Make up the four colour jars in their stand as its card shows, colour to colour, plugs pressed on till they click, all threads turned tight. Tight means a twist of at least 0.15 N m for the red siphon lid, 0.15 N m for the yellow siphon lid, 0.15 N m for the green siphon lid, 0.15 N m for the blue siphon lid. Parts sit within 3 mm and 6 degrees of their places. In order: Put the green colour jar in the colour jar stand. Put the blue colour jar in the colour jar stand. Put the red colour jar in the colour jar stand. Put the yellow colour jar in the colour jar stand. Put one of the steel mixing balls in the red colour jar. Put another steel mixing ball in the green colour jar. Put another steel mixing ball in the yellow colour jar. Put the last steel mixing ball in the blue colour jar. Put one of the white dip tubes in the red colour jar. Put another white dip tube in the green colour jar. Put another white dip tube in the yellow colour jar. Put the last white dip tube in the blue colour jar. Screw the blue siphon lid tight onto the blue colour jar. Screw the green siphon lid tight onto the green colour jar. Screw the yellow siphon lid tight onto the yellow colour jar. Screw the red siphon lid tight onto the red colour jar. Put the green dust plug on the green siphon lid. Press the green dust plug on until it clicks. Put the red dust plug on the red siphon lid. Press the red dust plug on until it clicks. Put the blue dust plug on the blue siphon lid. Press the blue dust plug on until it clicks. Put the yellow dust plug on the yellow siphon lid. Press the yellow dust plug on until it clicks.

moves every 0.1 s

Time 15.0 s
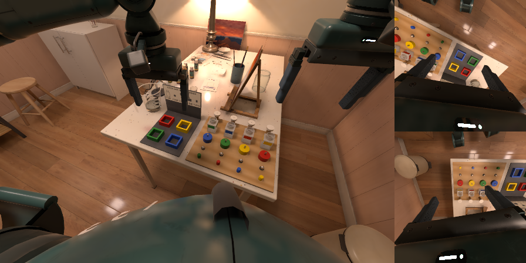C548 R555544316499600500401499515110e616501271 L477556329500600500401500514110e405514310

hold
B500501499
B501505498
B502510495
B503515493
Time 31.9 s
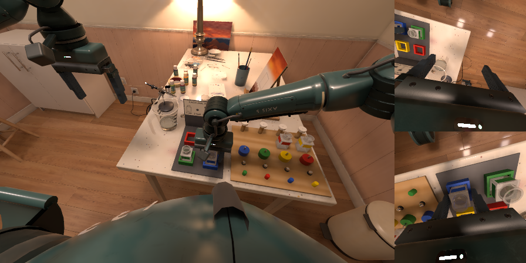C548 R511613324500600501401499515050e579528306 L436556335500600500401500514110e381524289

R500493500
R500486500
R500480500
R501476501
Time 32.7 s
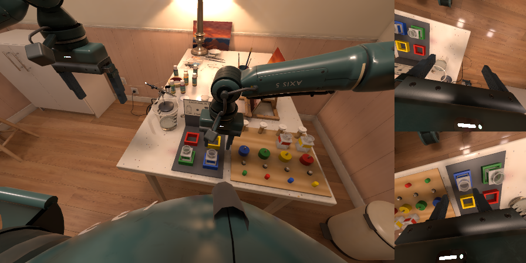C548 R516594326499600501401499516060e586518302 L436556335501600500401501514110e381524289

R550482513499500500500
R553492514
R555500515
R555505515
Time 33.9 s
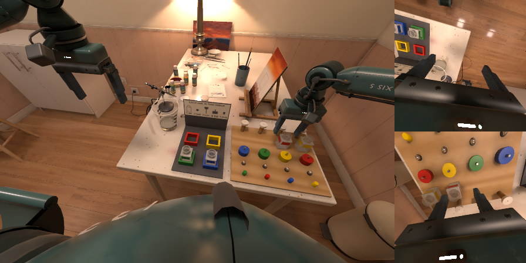C548 R578599344499600500401499516060e617526281 L436556335501600500401500514110e381524289

R514504504
R505501502
hold
hold
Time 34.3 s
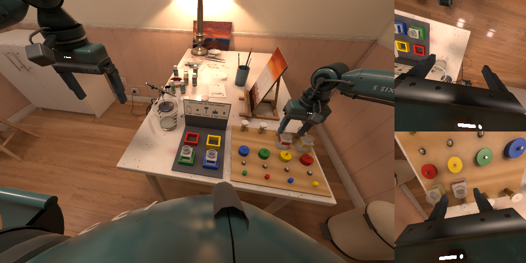C548 R584601346500600500401499516060e618527281 L436556335500600500401500514110e381524289

R499511501500500499489
R500522501
R500529501
R500527500
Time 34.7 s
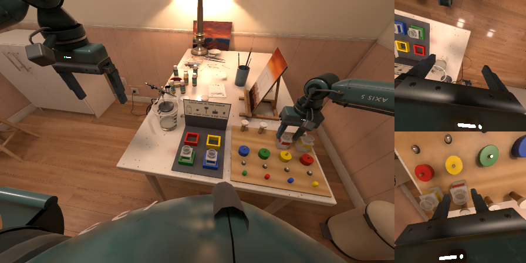C548 R584608346500600500401500516049e617530282 L436556335500600500401500514110e381524289

R500519500
R500508500
R500501501
hold
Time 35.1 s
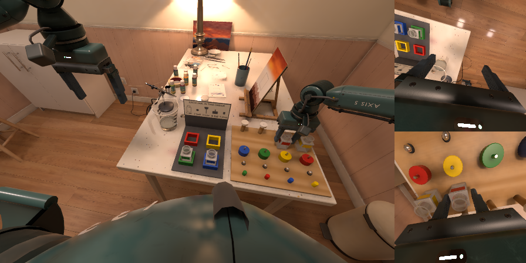C548 R584613346500600501401500516049e617532283 L436556335500600500401500514110e381524289

R500500500500500500484
hold
hold
hold
R500499500
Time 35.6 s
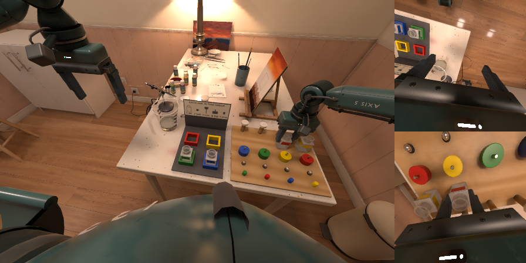C548 R584613346500600500401500516037e617532283 L436556335500600500401500514110e381524289

R500495500
R498489500e500492499
R490481501e497488502
R479475502
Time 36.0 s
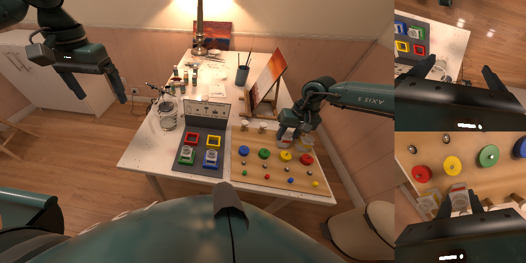C548 R582609346500600501401500516037e616530283 L436556335500600500401500514110e380524289

R464475502
R452480503
R445487504
R443492504
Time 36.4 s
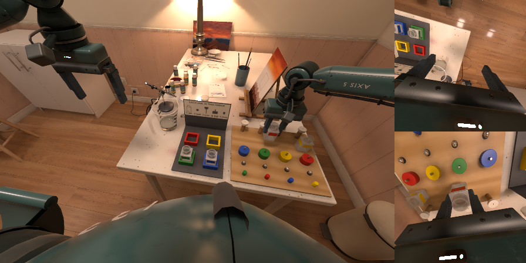C548 R564601347501600500401500516037e609526290 L436556335500600500401500514110e381524289

R444495504e469496524
R444497504e466495523
R443498504e464498522
R443500504e461500521
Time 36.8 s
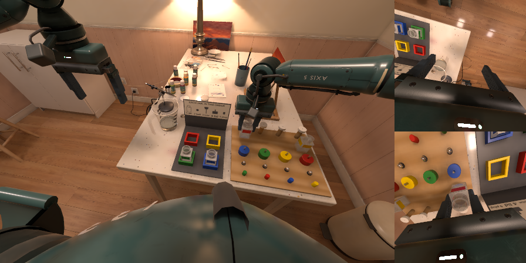C548 R540599348500600500401500516037e595524299 L436556335500600500401500514110e381524289

R444502504500499501500
R444503504
R443504504
R443506504
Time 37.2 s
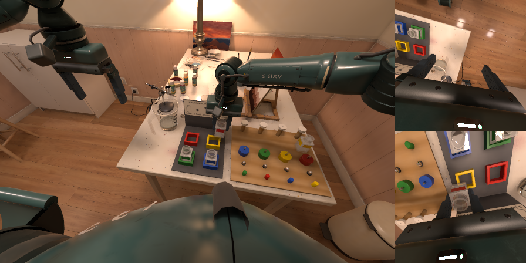C548 R520600349500600500401500515037e576526307 L436556335500600500401500514110e381524289

R446508504
R450510503
R460510502
R472508502
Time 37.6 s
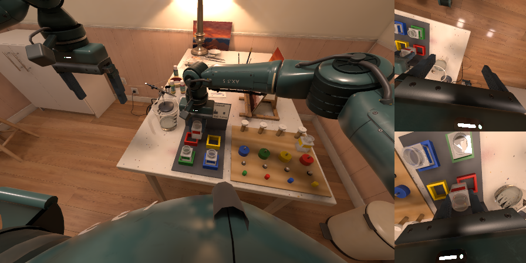C548 R496604350500600500401500515037e558531309 L436557335500600500401500514110e381524289

R486505502
hold
R500500500
hold
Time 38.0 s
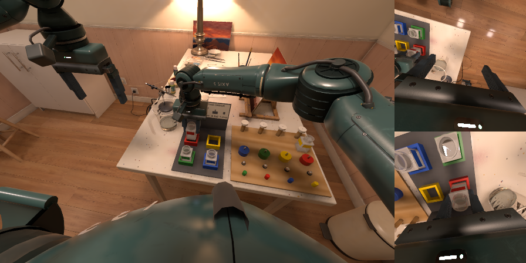C548 R492605350499600500401499515037e554533309 L436556335500600500401500514110e381524289

hold
hold
R500507501
R500514502500501500500
R500519502
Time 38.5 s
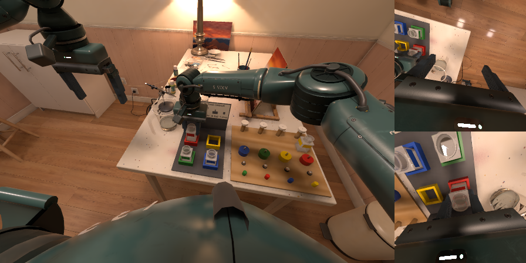C548 R492609351499600500401499516037e553535309 L436557335500600500401500514110e381524289

R500518501
R500513500
R500506500500500500513
R500502500
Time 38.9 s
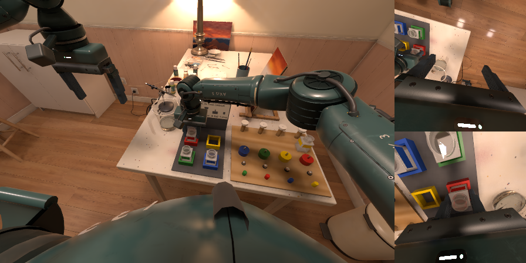C548 R492613351499600500401499516045e552538309 L436556335500600500401500514110e381524289

hold
hold
R500499500
R500493500
R500486500
